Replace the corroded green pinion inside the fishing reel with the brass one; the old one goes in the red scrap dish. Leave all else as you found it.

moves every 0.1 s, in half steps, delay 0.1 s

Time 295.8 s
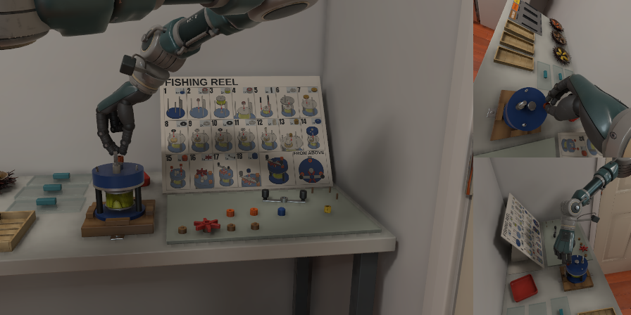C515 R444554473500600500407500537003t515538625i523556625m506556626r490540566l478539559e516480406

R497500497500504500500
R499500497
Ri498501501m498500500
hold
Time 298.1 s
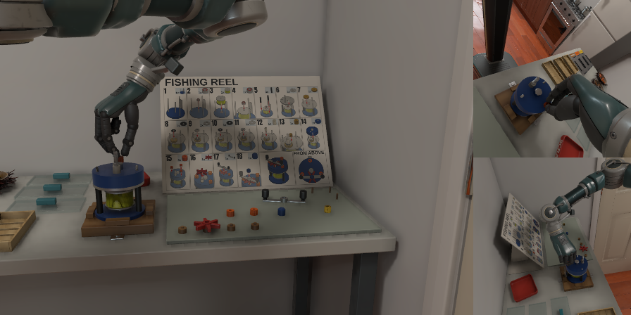C515 R444556473499600501432500426001t515538624i521557625m504551624r490540566l478539559e493487427

R502506494497372497500t500500501m502520507
R502506494497372497500m500520507
R501506496497372497500m496520507
R500508496498372495500m494520506e453480515
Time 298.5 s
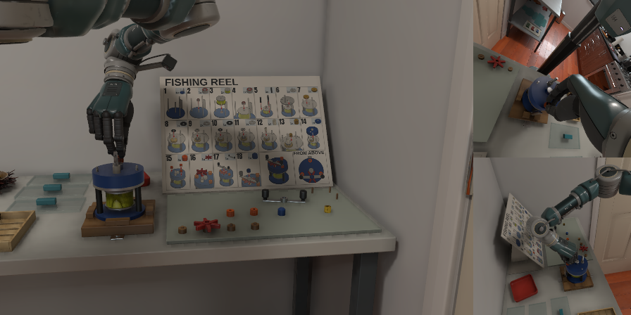C515 R444556474499600501514501401003t514538625i521557625m505554625r490540566l478539559e478485433

R500508496499372497500m493520506e473472508
R500508496499372497500m493520506
R502508494499372497500m496519506
R501508496499372497500m502508503
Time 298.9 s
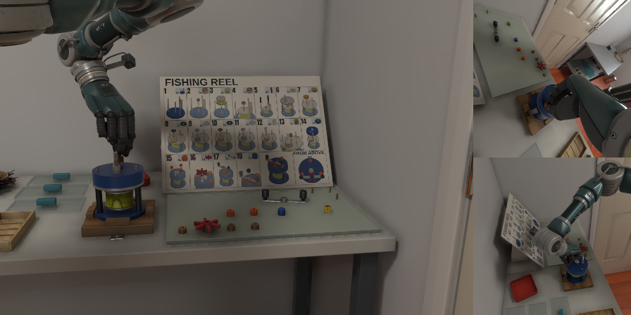C515 R444556474500600500585501448010t515538625i521557625m499568629r490540566l478539559e477479433

R499504497499372497500t500500499m505489497
R497506497499372497500t499500499m504485496
R498506495498374499500t497500499m502488496e561468466
R499504493496374499500t495500499e580488457
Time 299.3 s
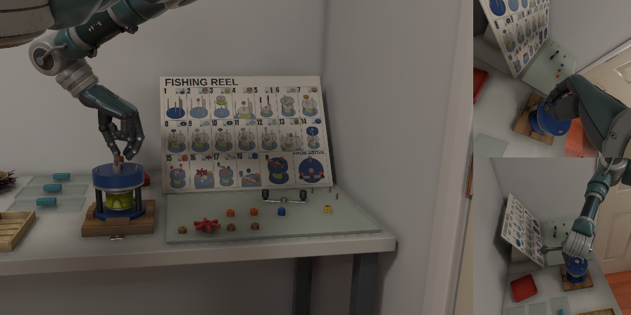C515 R444556474500600501594500533005t518538624i521557625m503560627r490540566l478539559e487472428

R499502491498372499500t493499500e598510445
R499504491498372499500t492498501e612534431
R499504491500374500500t490497501m500499499e601532426
R499506491500382500500
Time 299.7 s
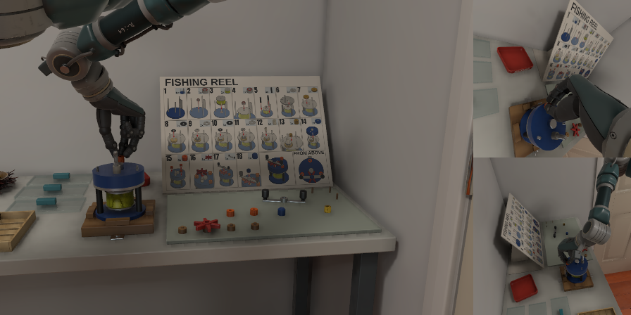C515 R444556474500600499534501594002t515540623i521557625m504556626r490540566l478539559e507476415

R500506494500392500500t493494502
R500504496502410501500t496493502
R499502497501444503500m500501501
R497500497501474503500t504501500i500497499m501501502
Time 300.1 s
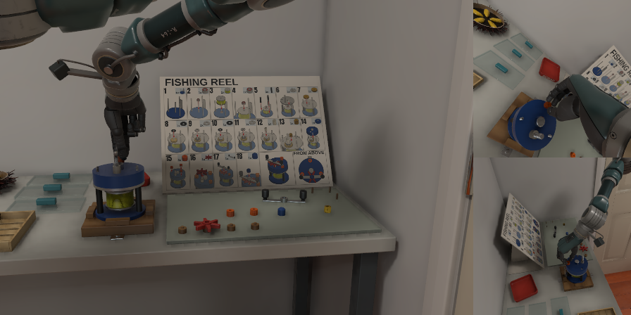C515 R444556473501600500467500594008t508534625i521558626m504555625r490540566l478539559e516477406

R497492497t506503500i500496499e507512492
R500488496500498500500t507506499i500495499e507510492
R500490496t507510496m499499498e504506495
Rt503505498i500501500m499499499
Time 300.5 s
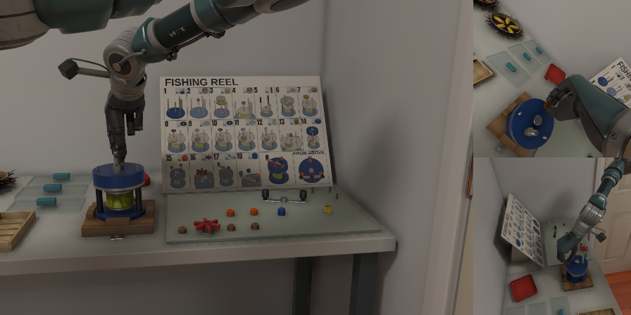C515 R444555473500600500461500592003t514538625i521554625m505556626r490540566l478539559e517478405

Rt500499500i500503501
Rt499497501
R498498499500510500500t499492501i503505500m502505500
R501498498500540500500t499491501i503506500m502507500
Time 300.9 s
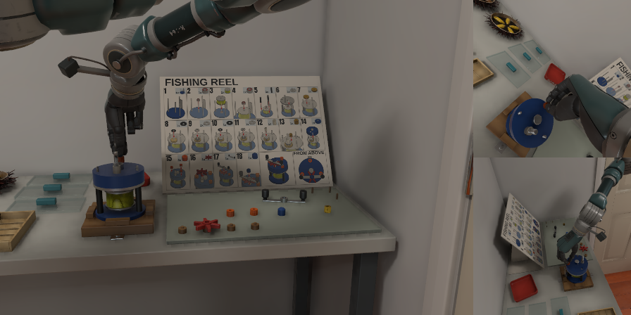C515 R444555473500600500461500592002t515539624i521557626m504556625r490540566l478539559e517478405

R501500498501570498500m502506500
R499500497501586498500
R496498499503588499500i500501500
R498498499503588499500e444494553
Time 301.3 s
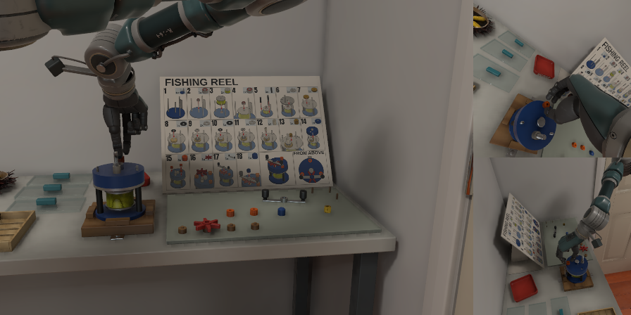C515 R445555473500600500508500600016t515531625i524562626m506562625r490540566l478539559e511479412

R498498499501578498500
R499498497501548498500
hold
hold
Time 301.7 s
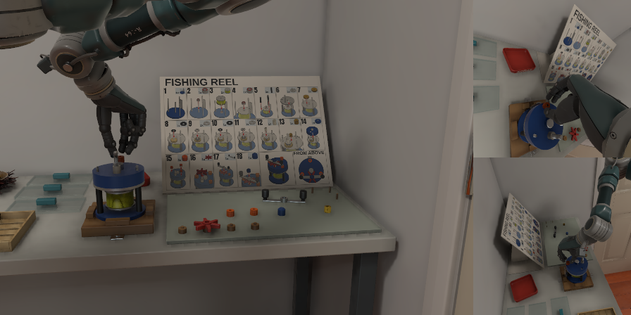C515 R444555473500600500550499587017t515531625i524562626m506562625r490540566l478539559e503478419

hold
hold
hold
hold
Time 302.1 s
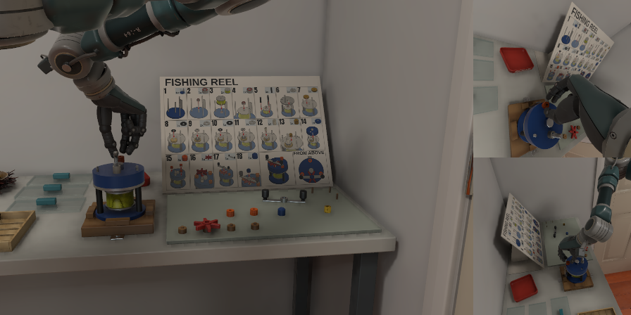C515 R445555473500600500550499587017t515531625i524562626m506562625r490540566l478539559e503478419

hold
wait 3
R497510497
R495520496
R495518496
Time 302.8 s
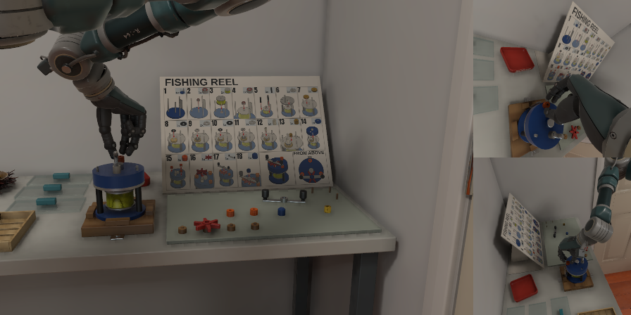C515 R444557473500600500550500587017t515531625i524562626m506562625r490540566l478539559e503479419

R497506497
R499500497500500500500
hold
Rt500504500i500497500m500497500
Rt500507500i500494500m500495500
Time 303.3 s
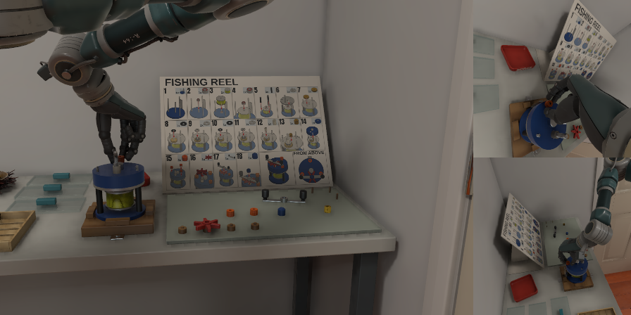C515 R444558473500600500550500587015t515532625i524562626m506562625r490540566l478539559e503479419

Rm500495500
Rt500502500i500496500m500494500
Rt501505498i499497499m500498499
Rt501509497i499496498m500497498r500500498l501500499
Rt501510497i499496498r500500497l501500497
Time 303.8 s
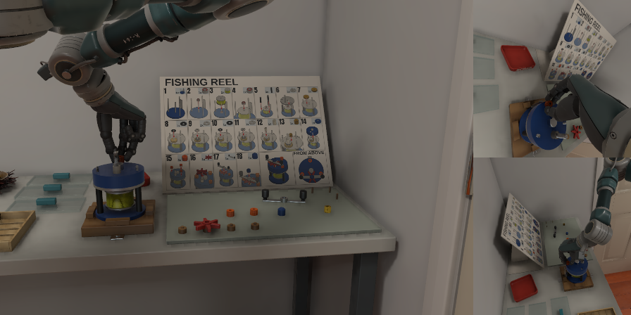C515 R444558473500600500550500587009t515535625i524558626m506558626r490540566l478539559e503479419

Rr500500497
Rr500500497l500500497
Rm500496498r500500497
Rr500500497l500500498
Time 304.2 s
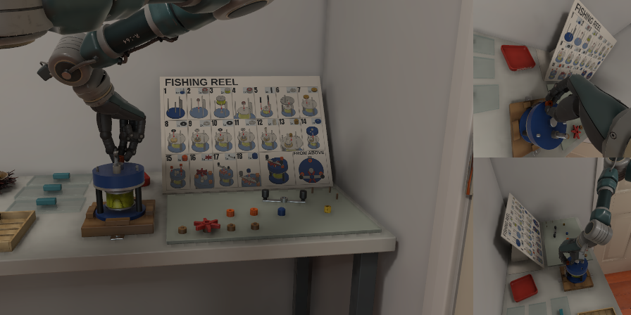C515 R444558473500600500550500587008t515536625i524558626m506558626r490540562l479539556e503479419

hold
Rr500501498l500501498
R499498497500496500500
R499498497500470500500
R499498497500440500500r499501499l500501499
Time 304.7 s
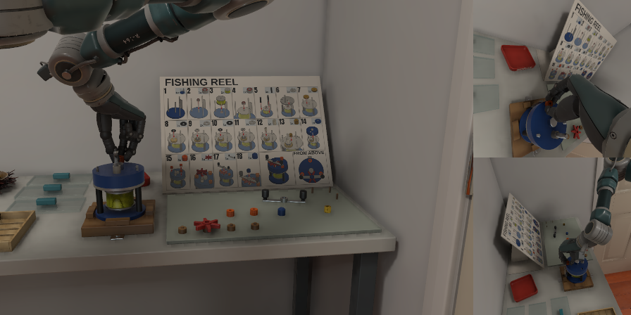C515 R444558473500600500547500588008t515536625i524558625m507558625r490541559l478540553e504479418

R500498496500424500500
R499496497500422500500
R499494497499432502500e538494459
R498492499499442502500t496507497i499494498m500498499r500501499
